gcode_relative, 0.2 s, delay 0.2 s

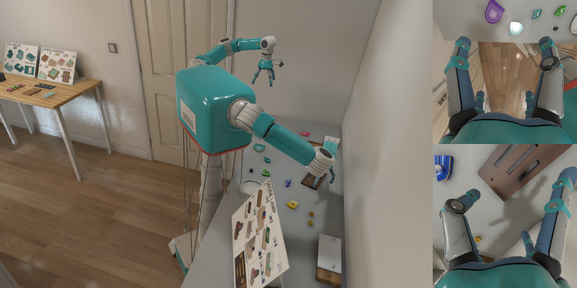R 457 -358 97, 1 2 -100, 47 -88 -1, 101, tips 0 -58 123, 93 0 111, 0 57 124, -96 0 109. L 423 176 438, 0 0 -100, 0 -100 0, 126, tips 0 73 123, 73 0 123, 0 -73 123, -73 0 123. Base. Camera -541 -1082 1058, 38 73 -57, 89 -45 2

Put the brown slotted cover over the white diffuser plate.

T1 G91 G1 X18.5 Y24.9 Z-18.4 A-0.3 B-0.1 C-1.1 S101.5
